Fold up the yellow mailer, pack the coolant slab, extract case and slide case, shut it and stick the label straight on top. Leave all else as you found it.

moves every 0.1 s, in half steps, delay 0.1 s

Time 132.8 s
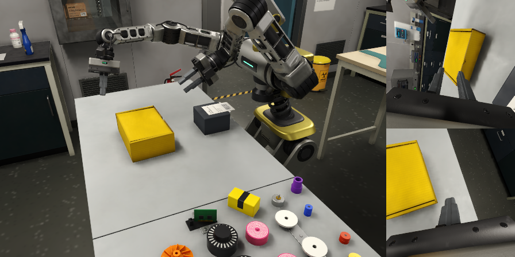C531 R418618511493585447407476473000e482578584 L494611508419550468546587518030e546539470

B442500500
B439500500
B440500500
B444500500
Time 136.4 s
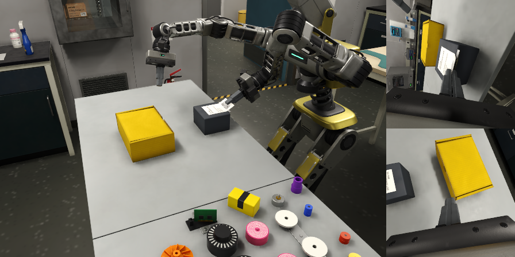C531 R465618528493585447407476473000e527578600 L533637522419550469547587518000e575556490

L502458501
L496438499
L485426495
L468432488
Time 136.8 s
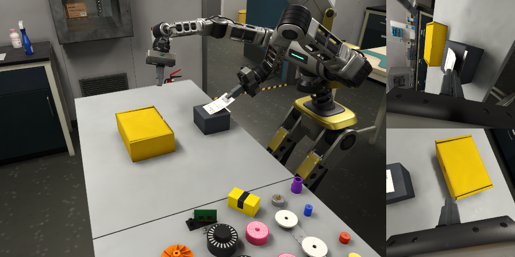C531 R465618528493585447407476473000e527578600 L532626521419550469547586518000e581549484

L454448481500498500500
L439464475e513494475
L427476471500498500500e505502481
L422482469e497510484
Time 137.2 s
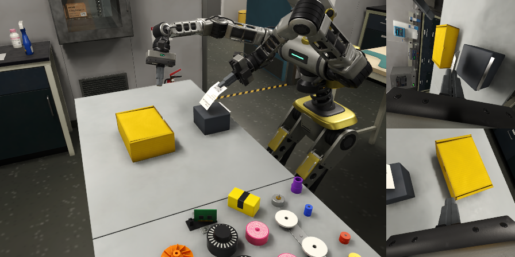C531 R465618528493585447407476473000e527578600 L520616517420550468547586519000e584547478

L420484469499498502500
L420484469
L422484469500498500500
L422482469500496500500
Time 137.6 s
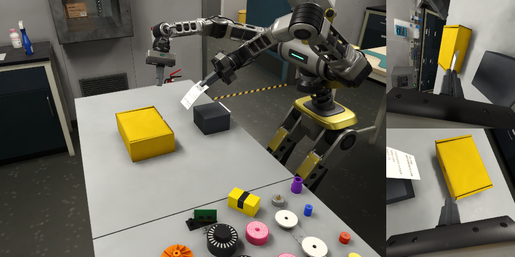C531 R465618528493585447407476473000e527578600 L502612510420550467546587519000e582551476

L427484471
L456492482
hold
hold
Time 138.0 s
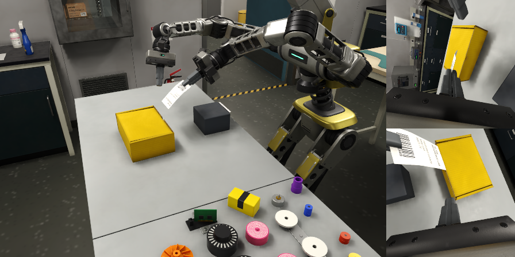C531 R465618528493585447407476473000e527578600 L490609505421550465546586520000e579554476

L501500503
B502500500
B509500500
B523500500
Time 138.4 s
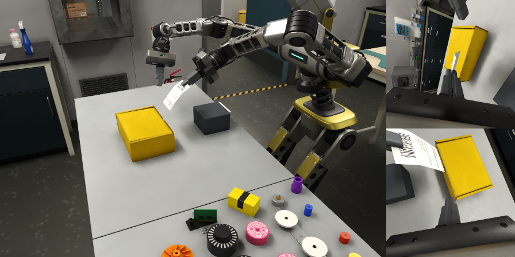C531 R465618528493585447407476473000e526578600 L490609505421550465546587520000e579554476

B538500501
B549500501
B552500501
B550500501
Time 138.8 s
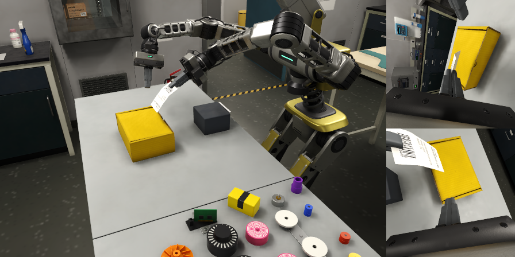C531 R448618522493585447407476473000e507578593 L473609499421550465546587520000e560554468

B542500500
B529500500
B513500500
hold
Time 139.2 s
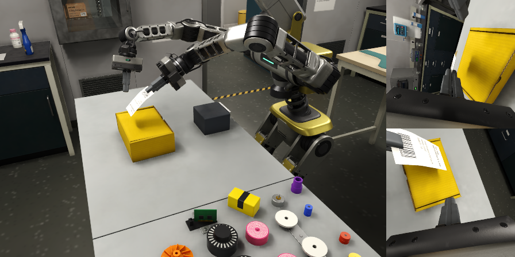C531 R432618515493585447407476473000e494578588 L457610493421550465546586520000e547554463

hold
hold
hold
hold
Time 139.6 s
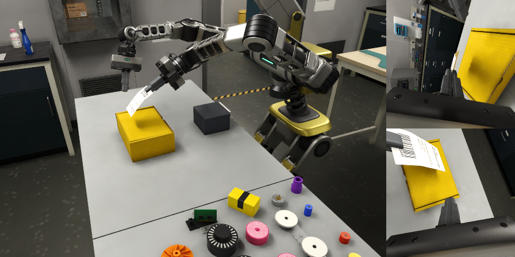C531 R433618516493585447407476473000e494578588 L458609493421550465546587520000e547554464

hold
L498524499
L494548500
L492556499
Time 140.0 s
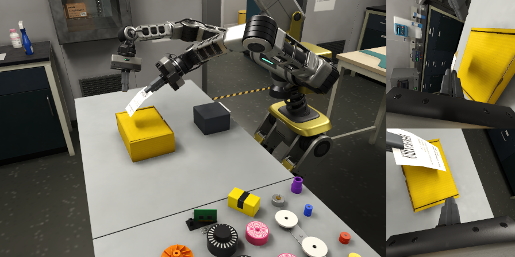C531 R433618516493585447407476473000e494578588 L458613493421550465546587520000e545557464

R501500498 L492550497
R506502489 L498536499
R512504479 L502520501
R516506474 L506512502
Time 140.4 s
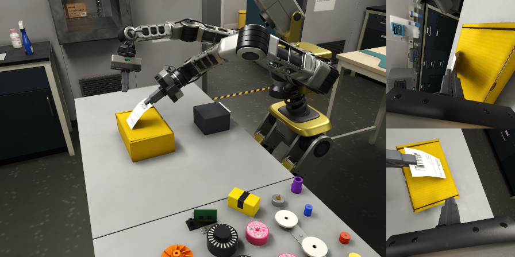C531 R434618514493585447407476473000e494578587 L457622493421550465546587520000e542561464

R514506473 L506512502
R514504473 L506512502
R514506473 L506510502
R513504475 L507510505
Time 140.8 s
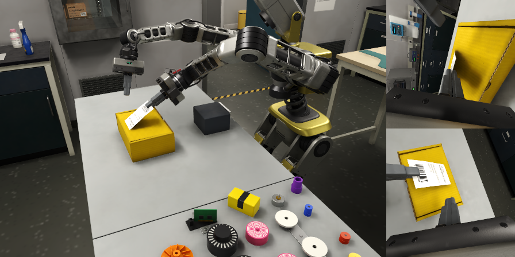C531 R437619508493585447407476473000e494578585 L458625493421550465546587520000e542562464

R513504475 L507512505
R514506473 L506512502
R514506473 L504512501
R513508475 L504512501
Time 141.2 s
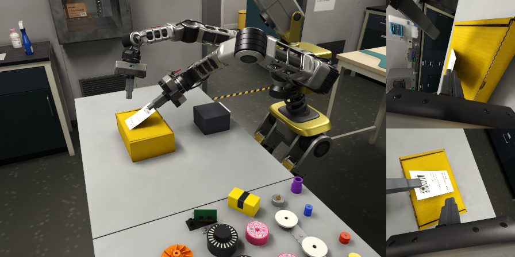C531 R440621502493585447407476473000e494578582 L459627494421550465546587520000e541563465

R513510477 L505512504
R513514477 L504512501
R512516479 L504514501
R512518479 L504514501e497502508
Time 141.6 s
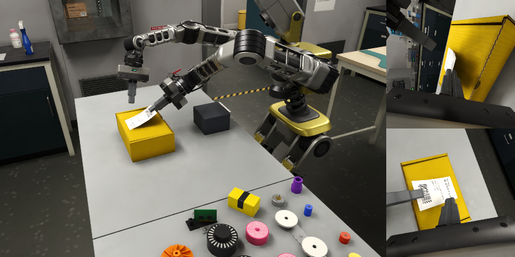C531 R443623497493585447407476473000e495579580 L460630494421550465546587520000e540564465

R512518479 L502514501
R512516479 L502512501
R513516477 L502514501
R513516477 L502512501
